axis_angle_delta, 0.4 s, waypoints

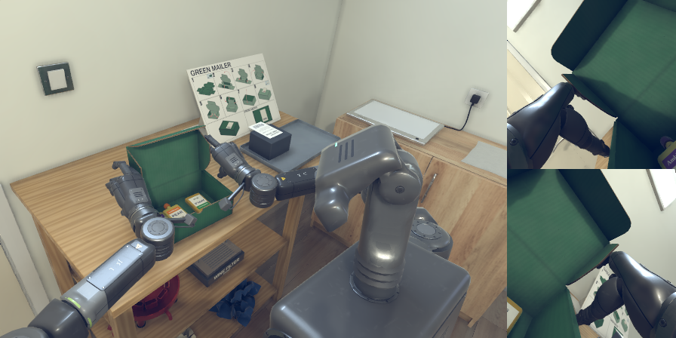R 655 -136 974, 85 -14 -51, 53 21 82, 96, tips 15 -12 123, 24 105 125, 6 106 125, -10 40 66, -21 39 60. L 658 137 974, 85 12 -51, -53 22 -82, 96, tips 15 12 123, 24 -106 124, 6 -107 125, -10 -41 66, -22 -39 59. Base. Camera -41 363 1531, 59 -58 -56, -65 -75 9

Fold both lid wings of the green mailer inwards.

right position: 0.0 0.0 0.0; rotation: -0.83 0.11 -0.55 0.2; thumb: 0.0 0.0 0.0; index: 0.0 0.1 0.0; middle: 0.0 0.0 0.0; ring: 0.0 0.0 0.0; little: 0.0 0.0 0.0
left position: 0.0 -0.1 0.0; rotation: 0.93 -0.02 0.36 0.2; thumb: 0.0 -0.1 0.0; index: 0.0 0.0 0.0; middle: 0.0 0.0 0.0; ring: 0.0 0.0 0.0; little: 0.0 0.0 0.0
